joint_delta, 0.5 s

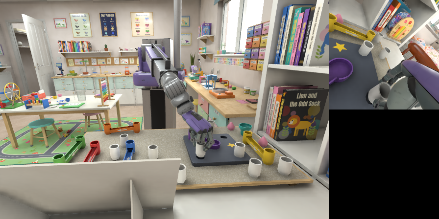R joints -22 77 160 28 -50 -51, 674 341 94, 1 0 -100, 50 87 0, 30, tips 16 24 122, 24 69 123, 6 69 123, -8 29 64, -17 31 57. Torso joints 695. Base. Camera 1247 318 415, -94 -18 -30, -18 98 -2

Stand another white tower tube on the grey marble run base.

R498486500499520491485t501512497i499493499m500495499r500500499l501500501 B500500500
